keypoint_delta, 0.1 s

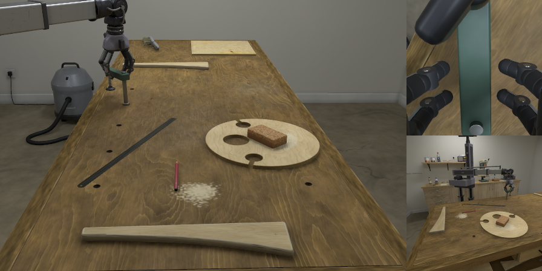R -320 445 1578, -3 100 4, 79 0 61, 50, tips 18 -33 146, 18 33 147, -18 33 147, -18 -33 147. Camera 559, 0 41 91, 100 -1 0

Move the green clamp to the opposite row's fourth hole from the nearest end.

R500482500497499497504499503t500500500i500500500m500500500r500500500
